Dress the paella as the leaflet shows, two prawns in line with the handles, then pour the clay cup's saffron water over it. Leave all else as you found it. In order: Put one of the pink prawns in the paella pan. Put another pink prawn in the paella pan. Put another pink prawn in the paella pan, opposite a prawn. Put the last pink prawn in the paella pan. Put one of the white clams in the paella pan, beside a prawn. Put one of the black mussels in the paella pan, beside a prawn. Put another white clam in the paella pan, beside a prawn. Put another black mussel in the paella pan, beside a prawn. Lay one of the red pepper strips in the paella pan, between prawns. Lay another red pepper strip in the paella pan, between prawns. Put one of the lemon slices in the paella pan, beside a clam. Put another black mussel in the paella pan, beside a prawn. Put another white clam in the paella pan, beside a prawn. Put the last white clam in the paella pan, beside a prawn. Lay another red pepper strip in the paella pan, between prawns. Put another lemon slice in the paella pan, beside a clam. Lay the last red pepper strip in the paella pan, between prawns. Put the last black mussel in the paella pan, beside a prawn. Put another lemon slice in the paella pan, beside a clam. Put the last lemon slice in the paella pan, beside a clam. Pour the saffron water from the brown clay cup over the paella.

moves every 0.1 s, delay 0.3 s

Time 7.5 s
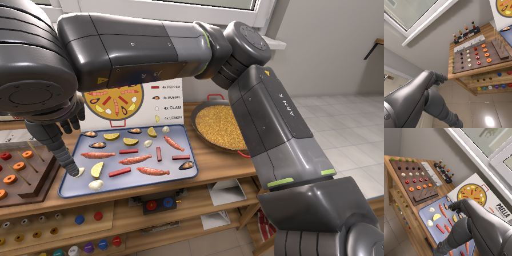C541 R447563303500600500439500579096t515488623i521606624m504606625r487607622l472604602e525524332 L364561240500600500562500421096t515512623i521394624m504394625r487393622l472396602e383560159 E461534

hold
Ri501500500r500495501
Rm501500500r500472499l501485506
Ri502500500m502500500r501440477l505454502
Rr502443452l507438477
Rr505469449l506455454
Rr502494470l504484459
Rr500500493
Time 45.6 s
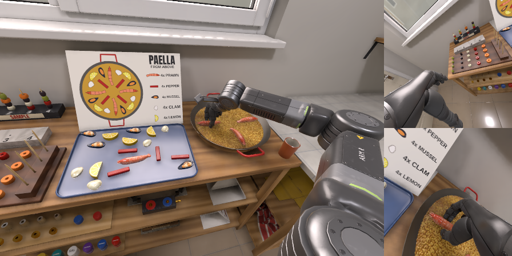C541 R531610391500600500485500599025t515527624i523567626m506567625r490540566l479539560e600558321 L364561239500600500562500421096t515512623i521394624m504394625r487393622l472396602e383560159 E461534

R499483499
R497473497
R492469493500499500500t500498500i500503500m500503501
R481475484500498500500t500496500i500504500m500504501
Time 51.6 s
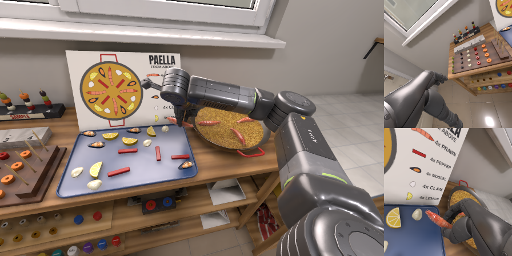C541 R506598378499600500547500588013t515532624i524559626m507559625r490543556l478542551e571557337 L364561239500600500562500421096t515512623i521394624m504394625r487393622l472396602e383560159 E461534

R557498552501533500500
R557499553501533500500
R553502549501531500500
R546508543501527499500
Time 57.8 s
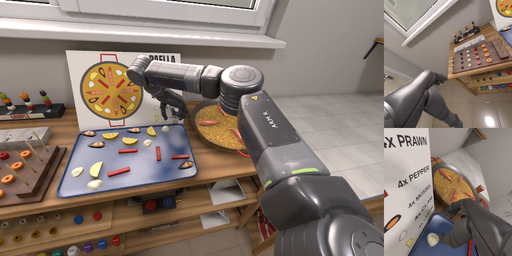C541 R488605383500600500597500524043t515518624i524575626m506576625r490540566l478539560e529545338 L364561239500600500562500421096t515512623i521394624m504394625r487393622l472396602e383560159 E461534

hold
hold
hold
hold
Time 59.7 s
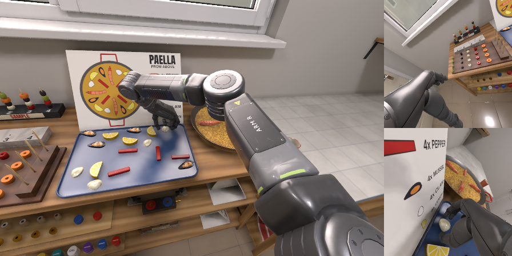C541 R484614382500600499597500523037t515521624i524572626m506573625r490540566l478539560e526549338 L364561239500600500562500421096t515512623i521394624m504394625r487393622l472396602e383560159 E461534

Rt500504500i500493500m500495500
Rt500501500i500498500m500499500
Rt500506499i499497499m500498499r500500499l500500499
Rt501510497i499496498m500497498r500500497l501500497
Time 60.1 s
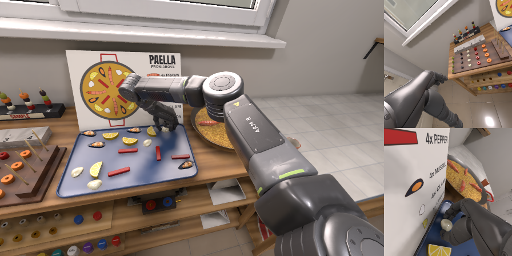C541 R484616382500600500597500523025t515526625i524564626m506567626r490540566l478539560e526550338 L364561239500600500562500421096t515512623i521394624m504394625r487393622l472396602e383560159 E461534

hold
Rt501510498i499494499m500495499r500500497l501501497
R501495499i499494499r500500497
R501487499l500500498
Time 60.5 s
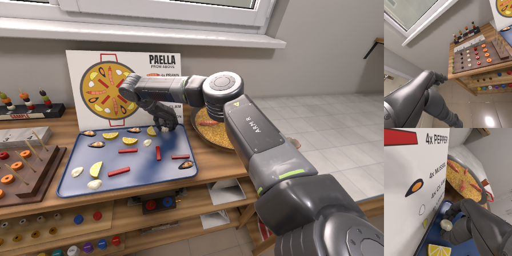C541 R484616382500600500597500523023t515527624i524563626m507566625r490540564l479539558e526550338 L364561239500600500562500421096t515512623i521394624m504394625r487393622l472396602e383560159 E461534

R504475501r500500497l500500498
R509464504500497500500e510480500
R520461510500493500500r500501497l500501498e521475501
R532466518500488500500
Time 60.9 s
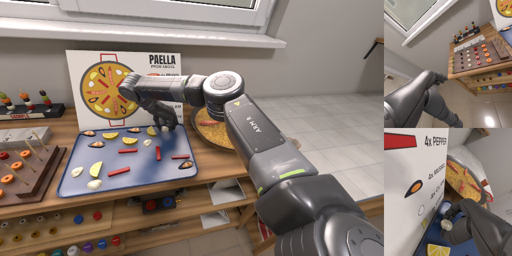C541 R484613382500600500597500523023t515527625i524562626m507565626r490540561l479540555e527548338 L364561239500600500562500421096t515512623i521394624m504394625r487393622l472396602e383560158 E461534

R547478527500482500500l500501498
R558489535500477500500
R566496539500474500500r500501499l500501498e566495499
R570499541501472500500e568500495
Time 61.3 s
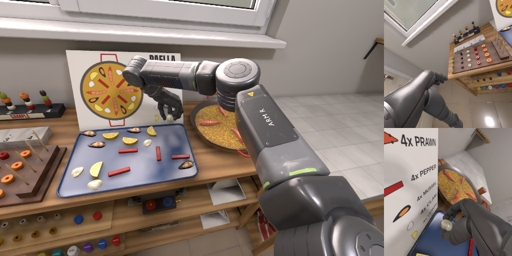C541 R490601385500600500595500531023t515527625i524562626m507565626r490540558l478541553e534541339 L364561239500600500562500421096t515512623i521394624m504394625r487393622l472396602e384560159 E461534

R570499540501471500500e567502490
R569499540501472500500r499502499
R569499540500472500500
R569499541500472500500
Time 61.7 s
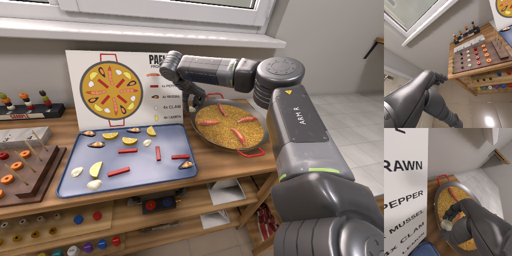C541 R517598401500600500577500564023t515527625i524562626m507565626r490541557l478542551e564539337 L364561239500600500562500421096t515512623i521394624m504394625r487393622l472396602e383560158 E461534

R565503538501474501500
R557509534501477501500e525512490
R543511525501482500500e514507493
R528507517501488500500
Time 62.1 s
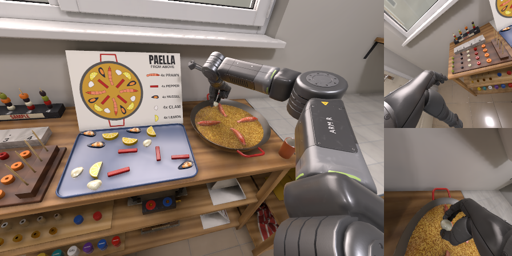C541 R543598417500600499548501588023t515527625i524562626m507565626r490543556l478542550e582544332 L364561239500600500562500421096t515512623i521394624m504394625r487393622l472396602e383560159 E461534

R515502509501493500500
R507500504
hold
hold
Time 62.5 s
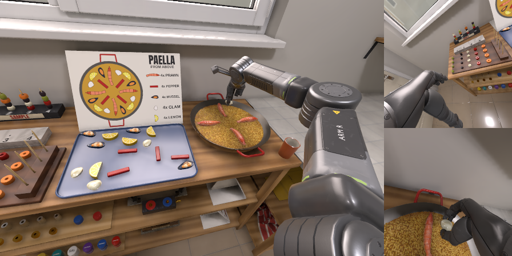C541 R558602426500600499527501596023t515527625i524562626m507565626r489543556l478542550e585547330 L364561239500600500562500421096t515512623i521394624m504394625r487393622l472396602e383560159 E461534

hold
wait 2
R498498498
hold
hold
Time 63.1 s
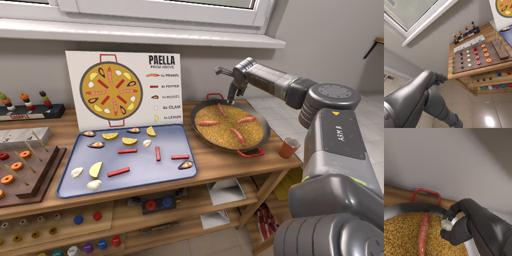C541 R560603427500600500526500597023t515527625i524562626m507565626r489543556l478542550e585547330 L364561239500600500562500421096t515512623i521394624m504394625r487393622l472396602e383560159 E461534

hold
R500504500503500499500
R499510500506500499500
R498515499507500499500
R498515498506500499500
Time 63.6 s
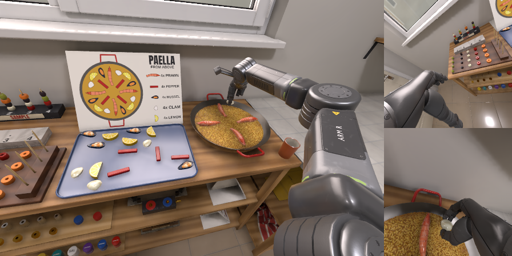C541 R559603426500600500526500597023t515527625i524562626m507565626r489543556l478542550e586547330 L364561239500600500562500421096t515512623i521394624m504394625r487393622l472396602e383560159 E461534

R499512498
R500507499t502508499i499496499m499496499
R501502499t501503500i500499500m500499500
R500501499t500499500i500501500m500501500
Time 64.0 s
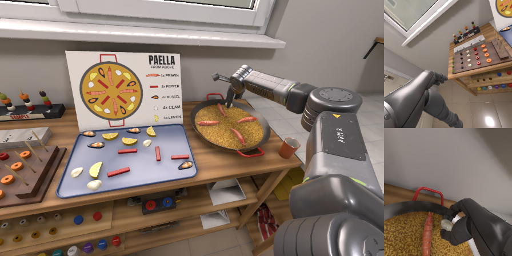C541 R558608427502600508526492596023t515527625i524562626m507565626r489543556l478542550e587549330 L364561239500600500562500421096t515512623i521394624m504394625r487393622l472396602e383560159 E461534

R500500498i500501500m500502500
R500499497t499498500i500502500m500502500
Rt500498500i500502500m500503500
Rt500494500i500507500m500505500r500499501l500499501
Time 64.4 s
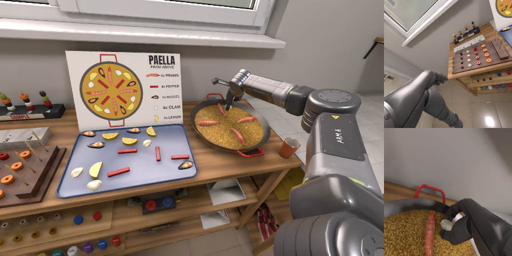C541 R558610427502600508526491596025t515525625i524564626m506566626r489543556l478542550e587550330 L364561239500600500562500421096t515512623i521394624m504394625r487393622l472396602e383560159 E461534

Rt500493499i500510499m500507499r500499502l501497503
Rt500495499m500505499r500498506l500499504
Rt500498500r500499504l501498504
Rt500501500i500501500r500499507l501499505
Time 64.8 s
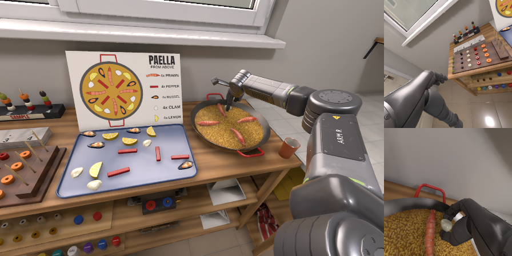C541 R558610426502600508526491596034t515521625i524569626m506571626r490542556l478541551e588550329 L364561239500600500562500421096t515512623i521394624m504394625r487393622l472396602e383560159 E461534

R500495499
R500487499r500499503l500501503
R498478497r500500501l500500502
R495469495
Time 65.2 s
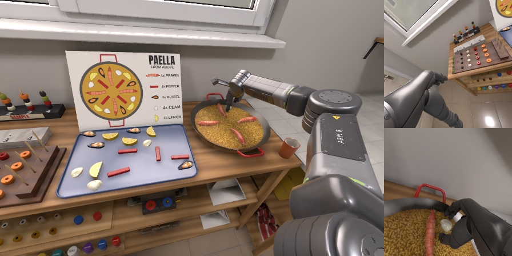C541 R558610426502600508526491596042t515519624i524575625m506575625r490540564l479539557e588550329 L364561239500600500562500421096t515512623i521394624m504394625r487393622l472396602e383560159 E461534

R486470489499498500500t500501500i500499500
R476479482497497501500t500506500i499496500m500498500r500500499l501500499
R463490473495496501500t500501500i500499500m500500501r500500501l501500500e499492501
R453496466494496501500t500505500i500497500m500497500r500500499l500500499e495493503
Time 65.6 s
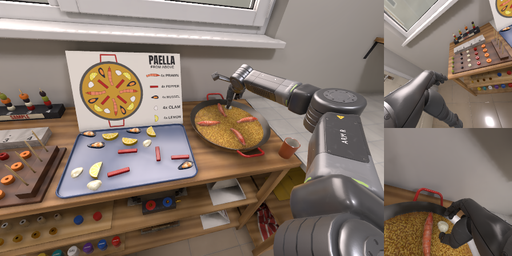C541 R557602425502600509526491596041t515519624i524575626m506575625r490540566l478539560e589548328 L364561239500600500562500421096t515512623i521394624m504394625r487393622l472396602e383560159 E461534

R444498461495495501500t500498500i500501500m500499500r500500501l500500501e492493505
R440499458497494501500e489494504
R438498458498494500500i500501500e485491507
R438499459499494500500t500499500e479490509
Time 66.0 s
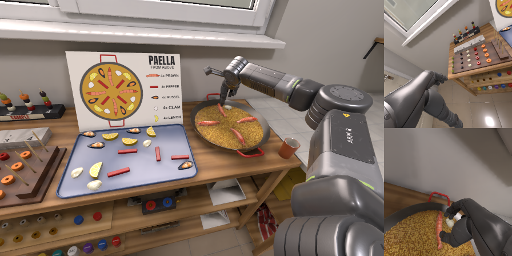C541 R542598415500600503521497598034t515523624i524572626m506573625r490540565l479539559e588546329 L364561239500600500562500421096t515512623i521394624m504394625r487393622l472396602e383561159 E461534

R437499460499494500500e474490511
R437499461500494500500e469490512
R437499461500494500500e464489512
R437500462499494500500e459489512
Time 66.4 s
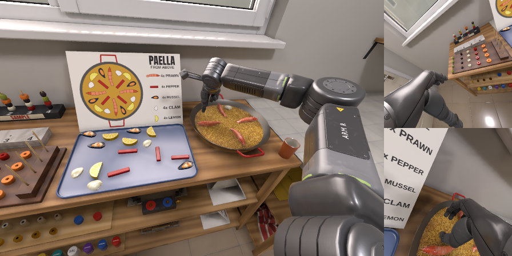C541 R518599399500600501513499599037t515521624i524573626m506573625r490540566l479539560e581542332 L364561240500600500562500421096t515512623i521394624m504394625r487393622l472396602e383561159 E461534

R436499463499494501500e454489510
R435499464499494501500e450490508
R436499465500494500500e447492506
R434499465500493500500e442493503
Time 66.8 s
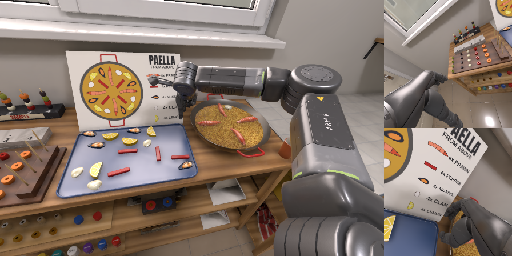C541 R494599385500600501505499600037t515521624i524573626m506573625r490540566l479539560e565538337 L364561239500600500562500421096t515512623i521394624m504394625r487393622l472396602e383560159 E461534

R434500467500493500500e441497500
R435500468500494501500e440498496
R434507468500494501500e437505493
R435516470500494500500e437510489
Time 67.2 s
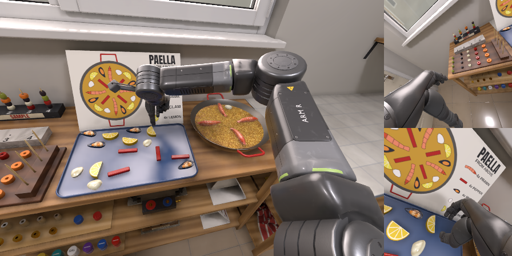C541 R468598372500600501496499600037t515521624i524573626m506573625r490540566l479539560e544535338 L364561239500600500562500421096t515512623i521394624m504394625r487393622l472396602e383560159 E461534

R439521473500494500500e439514486
R447519477500495501500e448515485
R459512483e461512486
R473506488500498501500
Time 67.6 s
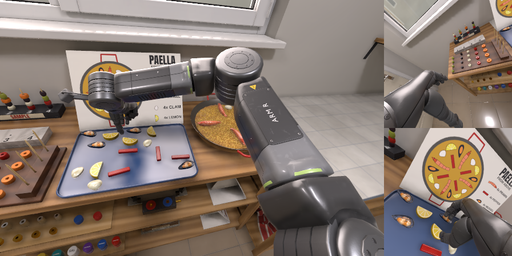C541 R442603360501600500489500599037t515521624i524573626m506573625r490540566l479539560e520538335 L364561239500600500562500421096t515512623i521394624m504394625r487393622l472396602e383560159 E461534

R486501493
hold
hold
hold
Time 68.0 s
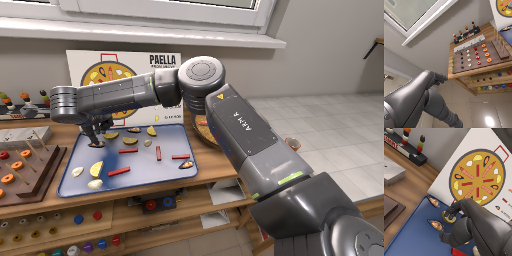C541 R428607354501600500485500599037t515521624i524573626m506573625r490540566l479539560e509541330 L364561239500600500562500421096t515512623i521394624m504394625r487393622l472396602e384560159 E461534

hold
R501499500
R501502500500499500500t500501500i500499500m500499500
R502508501
R503514501
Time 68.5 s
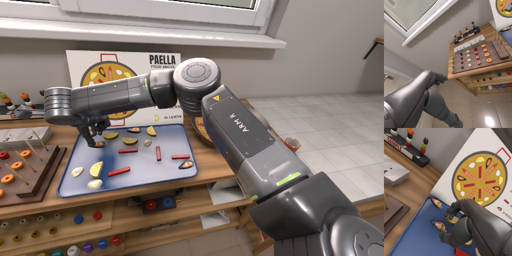C541 R427607353500600500484500599037t515521624i524573626m506573625r490540566l479539560e509541330 L364561239500600500562500421096t515512623i521394624m504394625r487393622l472396602e383560159 E461534

R502518501
R502516501t500505500i500495500m500495500
R501511500500500501500
R501505500t500504500i500494500m500495500
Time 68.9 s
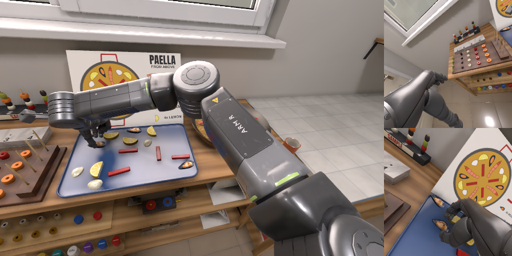C541 R427612354500600500483500599036t515522624i524572626m506572625r490540566l479539560e509544331 L364561239500600500562500421096t515512623i521394624m504394625r487393622l472396602e383560159 E461534

R501502500t500504500i500494500m500495500
Rt500504500i500494500m500495500
Rt500504500i500494500m500495500
Rt500502499i500498499m500499499
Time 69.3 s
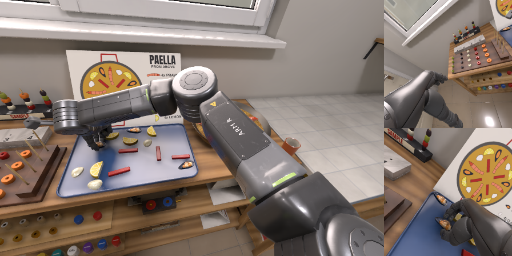C541 R427615354500600500483500599024t515527624i524565626m506566625r490540566l479539560e508546331 L364561239500600500562500421096t515512623i521394624m504394625r487393622l472396602e384560159 E461534

Rt500508498i499497498m500498498r500500498l500500498
Rt501513497i499495498m500496498r500500497l501500497
Rt501513496m500495498r500500497
Ri499494498m499494498r500500497l501501497
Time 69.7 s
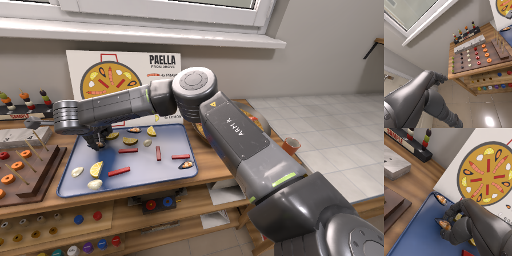C541 R427616354500600500483500599021t515527624i524562625m506564625r490540566l479539559e508546331 L364561239500600500562500421096t515512623i521394624m504394625r487393622l472396602e384560159 E461534

Rt501512497i499493498m499493498r500500497
Rr500500497l500500498
R502498501r500500497l500500498
R503499501
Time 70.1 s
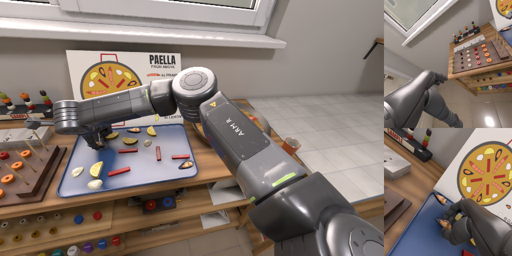C541 R427616354500600500483500599019t515529624i524562625m506564625r490540562l479540556e508546331 L364561239500600500562500421096t515512623i521394624m504394625r487393622l472396602e384560159 E461534

Rr500501497l500501498
R502499500
hold
Rr500501499l500501498
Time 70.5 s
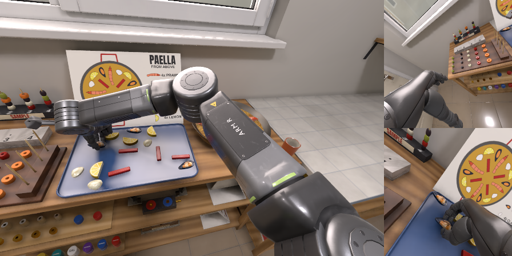C541 R427616354500600500483500599019t515529624i524562625m506563625r490540558l478540553e509546331 L364561239500600500562500421096t515512623i521394624m504394625r487393622l472396602e383560159 E461534

R501497500
R501490500
R502481500r500501499l500501500e502489499
R506469502e507481500
R513461505500499500500
R526462510500498500500
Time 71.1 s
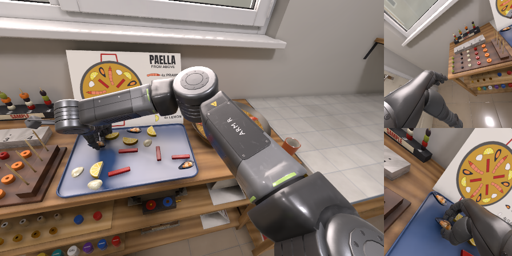C541 R427614354500600500483500599019t515529624i524562625m506563625r490542557l478541551e509544331 L364561239500600500562500421096t515512623i521394624m504394625r487393622l472396602e384560159 E461534

R538471515500496500500
R553483521500495500500e554489516
R562493525500495500500e564494515
R568498527500495500500e569499512
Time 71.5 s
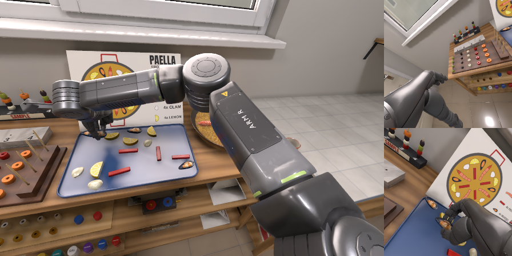C541 R433601357500600500482500598019t515529624i524562625m506563625r490542556l478542551e520537334 L364561239500600500562500421096t515512623i521394624m504394625r487393622l472396602e384560159 E461534

R569498527500494500500e571503507
R570499527499494499500e570506502
R569499527499494499500e569508496
R569499527500494500500e567511492
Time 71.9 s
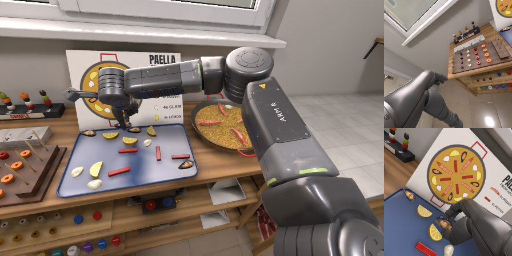C541 R456598366499600501475499597019t515529624i524562625m506563625r490542556l478542551e545536339 L364561239500600500562500421096t515512623i521394624m504394625r487393622l472396602e383560159 E461534

R570498528500494500500e566513487
R570500528500494500500e561516483
R569499528500494500500e556517480
R568499527500494500500e550517478
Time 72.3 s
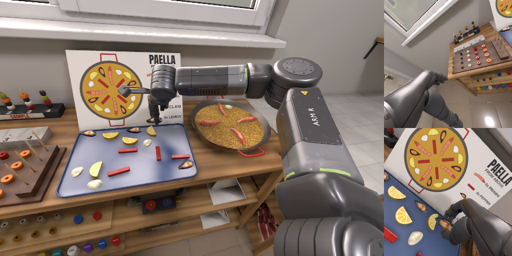C541 R482598376500600501467499594019t515529624i524562625m506563625r490542556l478542551e572540335 L364561239500600500562500421096t515512623i521394624m504394625r487393622l472396602e383560159 E461534

R569499527500495499500e544518477
R569499527500495499500e538518477
R569498527500494500500e533517478
R568498527500494500500e527514481
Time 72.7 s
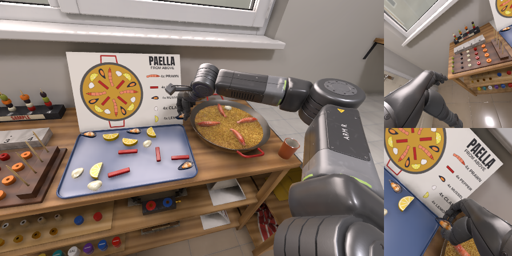C541 R508599387500600500460500591019t515529624i524562625m506563625r490542556l478542551e591547327 L364561240500600500562500421096t515512623i521394624m504394625r487393622l472396602e383561159 E461534

R568498527500494500500e521511483
R569499527500494499500
R569499527501494499500
R568500527501494499500
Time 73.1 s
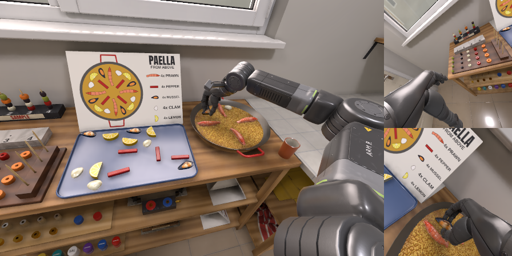C541 R535598398500600500453500588019t515529624i524562625m506563625r490542556l478542551e602552319 L364561239500600500562500421096t515512623i521394624m504394625r487393622l472396602e383560159 E461534

R566501526501494500500
R558506523500494500500
R549511519500495499500
R534510514
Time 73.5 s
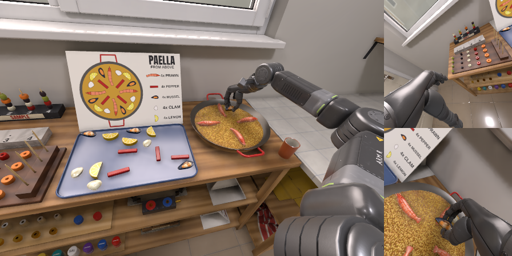C541 R562598408500600500446500584019t515529624i524562625m506563625r490542556l478542551e604554317 L364561239500600500562500421096t515512623i521394624m504394625r487393622l472396602e383560159 E461534

R522504509501498499500
R510500504
hold
Rt502513497r499501499
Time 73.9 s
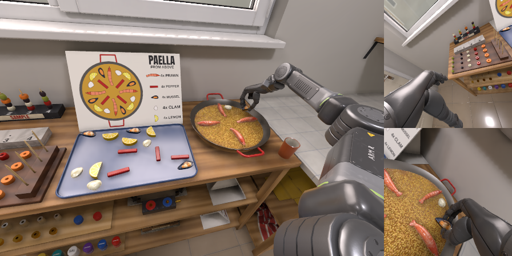C541 R579602415500600500442500581019t515529624i524562625m506563625r490542556l478542551e600553320 L364561239500600500562500421096t515512623i521394624m504394625r487393622l472396602e383560159 E461534

hold
hold
hold
hold
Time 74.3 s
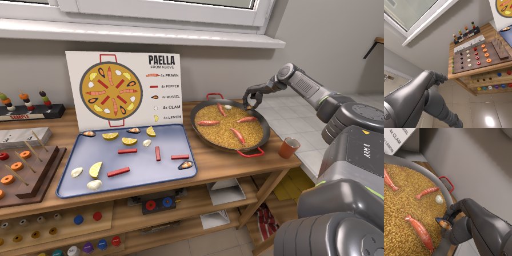C541 R581602416500600500441500581019t515529624i524562625m506563625r490543556l478542551e600553321 L364561239500600500562500421096t515512623i521394624m504394625r487393622l472396602e383560159 E461534

R499499498
hold
hold
hold
R499505499500500501500
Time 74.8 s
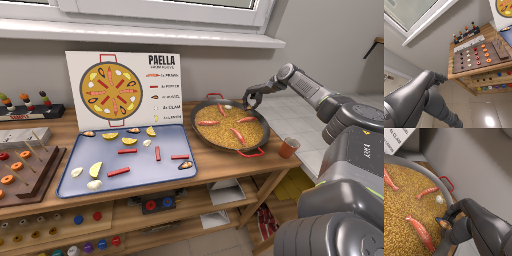C541 R581602416501600500441500581019t515529624i524562625m506563625r489543556l478542551e600553320 L364561239500600500562500421096t515512623i521394624m504394625r487393622l472396602e383560159 E461534

R498512498
R498517498
R499516499500499500500
R500512499
R499507499t501510498i499495499m500496499
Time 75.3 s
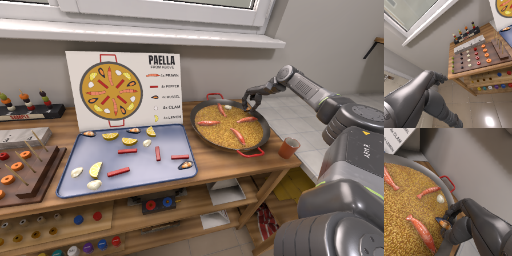C541 R580605415500600500441500581019t515529624i524562625m506563625r489543556l478542551e600554320 L364561239500600500562500421096t515512623i521394624m504394625r487393622l472396602e383560159 E461534

R499503499t500503499i500498499m500499499
Rt500499500i500501500m500501500
Rt500499500m500501500
Rt500499500i500502500m500502500
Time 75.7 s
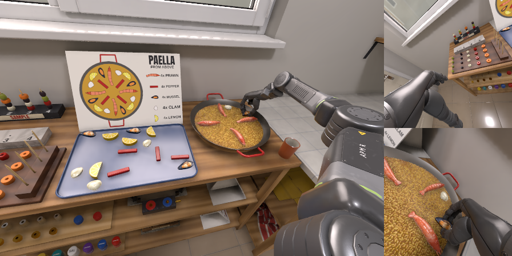C541 R580610415500600500440500580020t515528624i524562625m506563625r489543556l478542551e600555321 L364561239500600500562500421096t515512623i521394624m504394625r487393622l472396602e383560159 E461534

Rt500498500i500503500m500502500
Rt500496500i500506500m500505500r500499501l500499501
Rr500499502l501498504
Rt500498500r500498506
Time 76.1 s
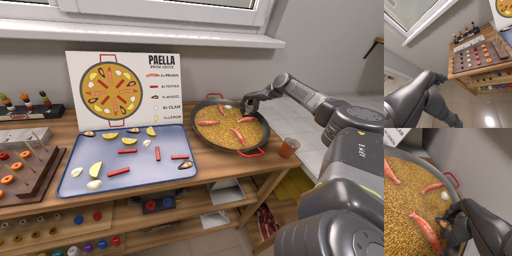C541 R580611415500600500440500580024t515526624i524564625m506566625r489543556l478542551e600555321 L364561239500600500562500421096t515512623i521394624m504394625r487393622l472396602e383560159 E461534

R500499499r500499504l501498505
R500495499r500499507l500500503
R500488499l500500503
R498477498r500499503
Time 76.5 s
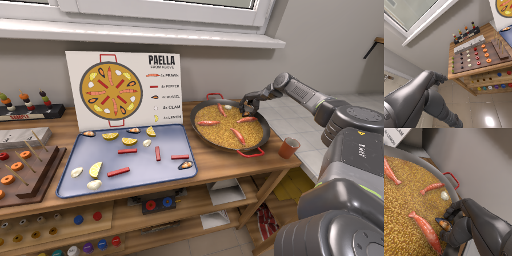C541 R580610415500600500440500580032t515523624i524570625m506570625r490541560l478540555e600555321 L364561239500600500562500421096t515512623i521394624m504394625r487393622l472396602e383560159 E461534

R494469496t500501500r500500501l501499502
R485469491500498500500t500495500i500506500m500505500l501500501
R474479484499496500500t500495500r500500501l501500501
R461490476499494500500
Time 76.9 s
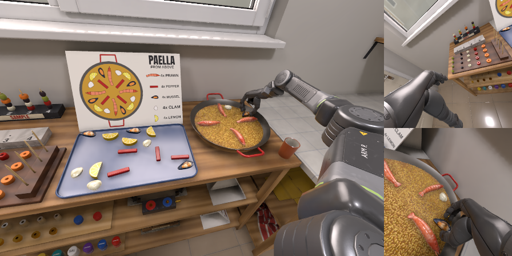C541 R580605415500600500440500580032t515523624i524570625m506570625r490540565l478540558e601554320 L364561239500600500562500421096t515512623i521394624m504394625r487393622l472396602e383560159 E461534

R448496469500492500500
R440497465500491500500
R436498462500491500500
R435499461500491500500
